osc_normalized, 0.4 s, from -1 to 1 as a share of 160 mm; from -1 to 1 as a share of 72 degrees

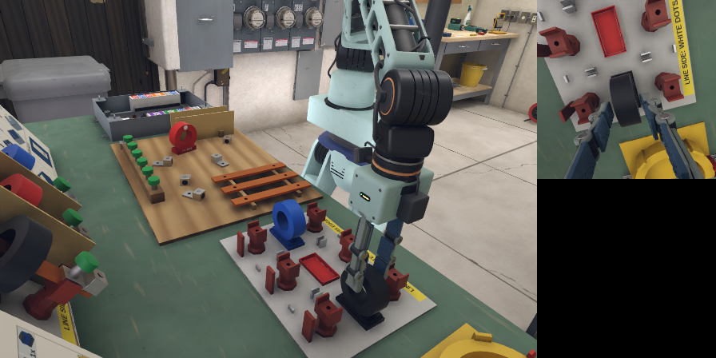R 427 465 93, 0 -1 -100, -100 4 0, 44. Base. Camera 816 727 491, -50 -72 -48, -83 55 5

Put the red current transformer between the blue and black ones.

[0.001, -0.120, 0.321, 0.000, -0.001, -0.024, 0.36, 0.000, 0.000, 0.000]
